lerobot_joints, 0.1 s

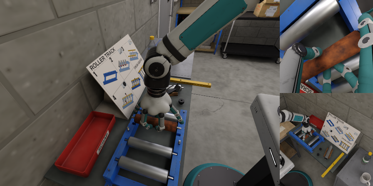R joints -10 17 118 0 45 -80, 508 83 94, 0 0 -100, -1 100 0, 34, tips 0 -27 146, 94 -31 143, 13 20 145, -13 20 145, -91 -29 144. Torso joints 730. Base. Camera 425 426 527, 29 -72 -63, -94 -34 -5
{"j1.pos": -10.4, "j2.pos": 16.7, "j3.pos": 118.3, "j4.pos": 0.0, "j5.pos": 44.7, "j6.pos": -80.3, "grip.pos": 22, "thumb_x.pos": 0.0, "thumb_y.pos": -27.1, "thumb_z.pos": 146.2, "index_x.pos": 93.8, "index_y.pos": -30.7, "index_z.pos": 143.5, "middle_x.pos": 12.6, "middle_y.pos": 20.4, "middle_z.pos": 145.2, "ring_x.pos": -12.8, "ring_y.pos": 20.3, "ring_z.pos": 145.5, "little_x.pos": -91.4, "little_y.pos": -29.4, "little_z.pos": 144.4, "t1.pos": 730.1, "forward.pos": 0.0, "left.pos": 0.0, "turn_left.pos": 0.0}

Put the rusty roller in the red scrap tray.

{"j1.pos": -10.5, "j2.pos": 15.4, "j3.pos": 117.7, "j4.pos": 0.0, "j5.pos": 46.6, "j6.pos": -80.2, "grip.pos": 12, "thumb_x.pos": 0.0, "thumb_y.pos": -6.1, "thumb_z.pos": 134.2, "index_x.pos": 93.5, "index_y.pos": -30.6, "index_z.pos": 143.7, "middle_x.pos": 9.0, "middle_y.pos": 4.0, "middle_z.pos": 137.8, "ring_x.pos": -8.6, "ring_y.pos": 3.5, "ring_z.pos": 137.5, "little_x.pos": -89.7, "little_y.pos": -28.8, "little_z.pos": 145.3, "t1.pos": 730.1, "forward.pos": 0.0, "left.pos": 0.1, "turn_left.pos": 0.0}
